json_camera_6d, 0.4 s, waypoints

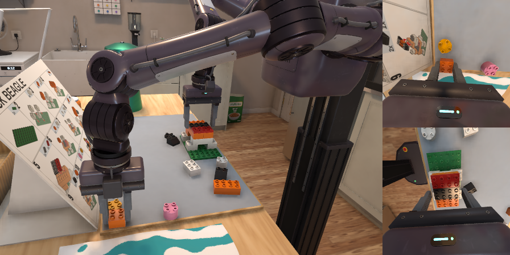R 27 -14 830, -5 91 41, -96 6 -26, 76. L -150 177 524, -5 91 41, 97 -5 23, 31. Base. Camera 410, 5 -91 -41
{"right": {"position": [0.027, -0.014, 0.830], "rotation": [0.265, 0.408, -0.874, -0.963, 0.061, -0.263], "gripper": 0.076}, "left": {"position": [-0.150, 0.177, 0.524], "rotation": [-0.230, -0.408, 0.884, 0.972, -0.049, 0.230], "gripper": 0.031}, "base": [0.000, 0.000, 0.000]}

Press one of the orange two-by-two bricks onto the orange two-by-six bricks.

{"right": {"position": [0.021, -0.030, 0.827], "rotation": [0.214, 0.412, -0.886, -0.975, 0.042, -0.216], "gripper": 0.044}, "left": {"position": [-0.144, 0.156, 0.529], "rotation": [-0.229, -0.409, 0.883, 0.972, -0.051, 0.228], "gripper": 0.000}, "base": [0.000, 0.000, 0.000]}
